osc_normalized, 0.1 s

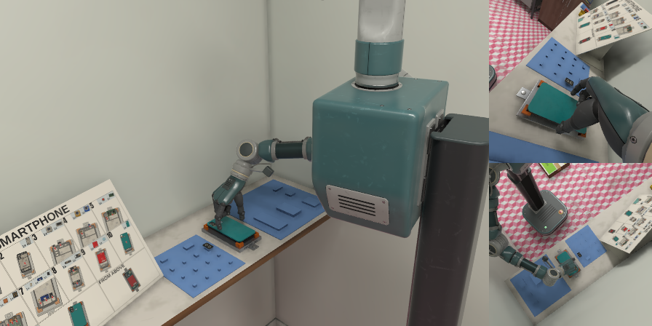R 546 -207 901, 0 0 -100, 26 97 0, 50, tips 15 1 126, 15 89 123, 6 44 74, -10 40 66, -21 39 60. Base. Camera -190 711 1630, 54 -74 -41, -82 -57 -5

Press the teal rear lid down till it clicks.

[0.003, -0.004, -0.005, 0.002, 0.002, -0.225, 0.10, 0.000, 0.000, 0.000, 0.003, -0.019, -0.026, 0.000, 0.000, 0.000, 0.000, 0.000, 0.000, 0.000, 0.000, 0.000, 0.000, 0.000, 0.000]
